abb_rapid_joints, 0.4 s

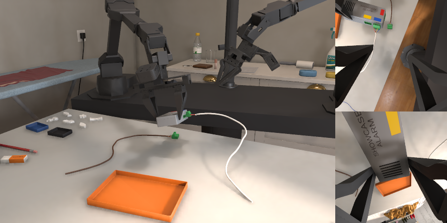R joints 41 34 70 3 60 41, 482 -90 906, 18 22 -96, 0 97 22, 56. L joints 56 14 93 10 44 135, 327 28 973, 17 -47 -87, -98 4 -21, 66. Camera 1199 127 1172, -91 -28 -32, -29 96 -1
T_ROB_R: MoveAbsJ [41.1,34.4,69.6,3.1,59.6,40.8], vmax, fine, tool0;
T_ROB_R: g_MoveTo 55.8;
T_ROB_L: MoveAbsJ [56.0,14.0,92.9,10.2,44.4,135.4], vmax, fine, tool0;
T_ROB_L: g_MoveTo 66.0;

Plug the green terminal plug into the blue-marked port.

T_ROB_R: MoveAbsJ [33.1,40.3,60.9,8.6,60.3,53.8], vmax, fine, tool0;
T_ROB_R: g_MoveTo 52.1;
T_ROB_L: MoveAbsJ [55.8,7.8,97.3,10.1,46.6,135.3], vmax, fine, tool0;
T_ROB_L: g_MoveTo 65.7;
